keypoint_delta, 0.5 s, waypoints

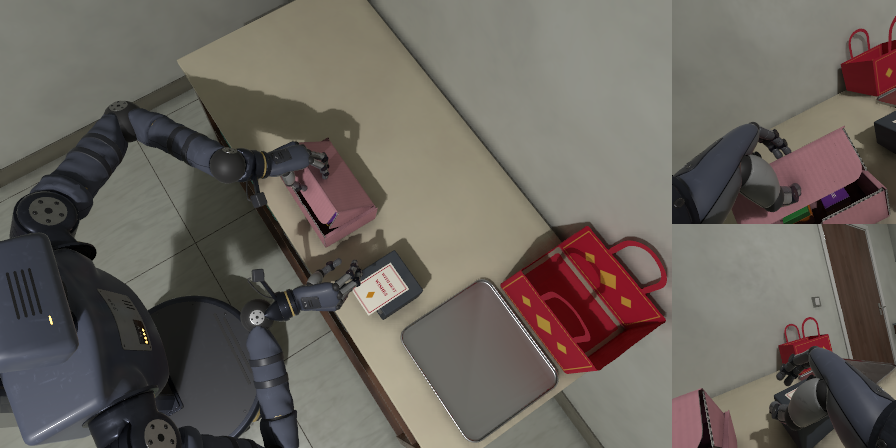R 24 1131 283, 56 39 73, 80 -49 -35, 31, tips 15 24 125, 24 70 125, 7 69 125, -10 40 66, -21 39 60. L -49 1115 487, 42 90 -4, -80 35 -49, 42, tips 16 -16 124, 24 -71 125, 6 -74 124, -10 -41 63, -21 -40 57. Base. Camera 2054, 0 95 32, 100 0 0

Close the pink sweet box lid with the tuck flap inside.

R500500500504498499497503502t500499500i500501500m500500500r500500499l501500499 L494508496534490521504492503t499494499i500503499m500502500r500500500l500500501 B500500500
